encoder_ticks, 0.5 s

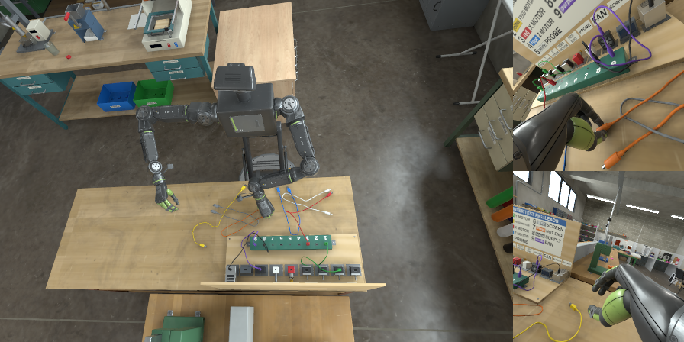R joints 19 97 -34 109 147 -8 -32, 496 -381 223, 41 45 -79, 89 0 46, 24, tips 15 27 125, 24 66 126, 6 67 125, -10 40 66, -21 39 60. L joints 70 19 -97 98 34 -93 111, 491 55 15, 1 0 -100, -89 -45 -1, 0, tips 15 -35 124, 16 -56 126, 6 -44 72, -10 -40 64, -21 -39 58. Torso joints 466. Base. Camera 938 236 1492, -44 -14 -89, -2 99 -15
2263,3151,1663,3286,3718,1957,1681,24,15,27,125,24,66,126,6,67,125,-10,40,66,-21,39,60,2848,2267,945,3163,2433,995,3312,0,15,-35,124,16,-56,126,6,-44,72,-10,-40,64,-21,-39,58,466,0,0,2048

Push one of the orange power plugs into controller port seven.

2263,3152,1663,3286,3718,1957,1681,24,15,27,124,24,66,125,6,67,125,-10,40,66,-21,39,60,2854,2269,952,3171,2441,987,3308,0,17,-52,119,19,-41,120,6,-44,67,-9,-40,60,-21,-40,54,466,0,0,2048
